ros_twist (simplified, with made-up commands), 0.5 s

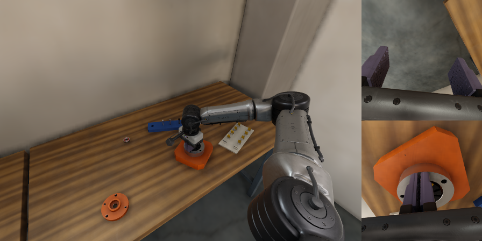R 274 -583 932, -1 0 -100, 86 -52 0, 3. L 517 82 1158, 0 0 -100, 0 -100 0, 94. Base. Head -75 40. Camera 182 -82 1516, 20 -74 -65, -97 -26 0

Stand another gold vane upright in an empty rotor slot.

right_twist: {linear: {x: 0.000, y: 0.000, z: 0.000}, angular: {x: 0.00, y: 0.00, z: 0.00}}
right_gripper: {position: 0.018}
left_twist: {linear: {x: 0.000, y: 0.000, z: 0.000}, angular: {x: 0.00, y: 0.00, z: 0.00}}
left_gripper: {position: 0.094}
cmd_vel: {linear: {x: 0.000, y: 0.000}, angular: {z: 0.000}}
head: {pan: 0.00, tilt: 0.00}
